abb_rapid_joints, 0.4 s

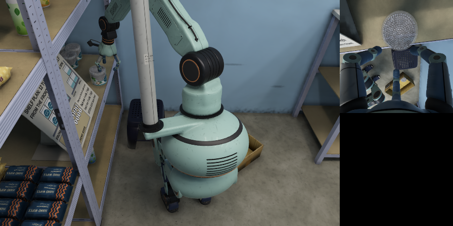R joints -28 37 89 -2 31 82, 515 303 591, 11 16 -98, 59 -80 -7, 71, tips 0 -45 146, 37 21 146, -38 22 147. Torso joints 22. Base. Camera -793 362 1393, 71 -23 -66, -29 -96 2
MoveAbsJ [-28.1,37.5,89.4,-2.2,30.5,82.4], vmax, fine, tool0;
g_MoveTo 71.3;
Set_thumb [0.0,-44.6,146.3];
Set_index [36.9,21.3,146.5];
Set_middle [-37.9,21.8,146.7];
Set_torso [21.6];
Set_base [0.0,0.0,0.0];

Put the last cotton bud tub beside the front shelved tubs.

MoveAbsJ [-27.0,39.6,92.4,-0.7,24.4,89.4], vmax, fine, tool0;
g_MoveTo 56.5;
Set_thumb [0.0,-39.4,146.3];
Set_index [30.7,17.5,145.5];
Set_middle [-31.0,17.6,145.8];
Set_base [0.1,0.0,0.0];
